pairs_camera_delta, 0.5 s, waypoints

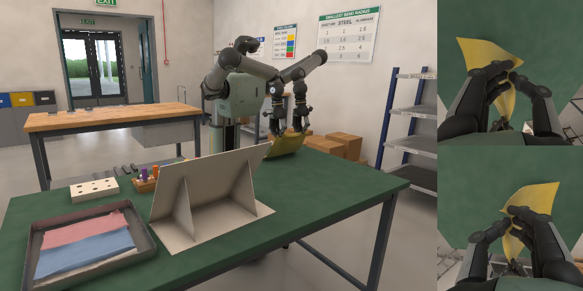R 324 -60 1439, 10 98 16, -51 -9 86, 0, tips 0 -7 143, 23 4 144, 0 11 147, -23 4 145. L 470 -81 1515, 10 98 16, 50 9 -86, 0, tips 0 6 143, 23 -4 144, 0 -11 147, -23 -4 144. Base. Camera 537, 0 -95 -30

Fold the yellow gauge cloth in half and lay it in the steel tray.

R: position x=+1 y=-53 z=-28 rotation rx=-3.3 ry=-0.1 rz=-2.3 thumb thumb_x=+0 thumb_y=+6 thumb_z=-2 index index_x=+0 index_y=+0 index_z=+0 middle middle_x=+0 middle_y=-8 middle_z=-2 ring ring_x=+0 ring_y=+0 ring_z=+0 | L: position x=-2 y=-54 z=-26 rotation rx=-3.5 ry=+0.2 rz=-2.6 thumb thumb_x=+0 thumb_y=-6 thumb_z=-2 index index_x=+0 index_y=+0 index_z=+0 middle middle_x=+0 middle_y=+8 middle_z=-3 ring ring_x=+0 ring_y=+0 ring_z=+0 | base forward=+0 left=+0 turn_left=+0.0
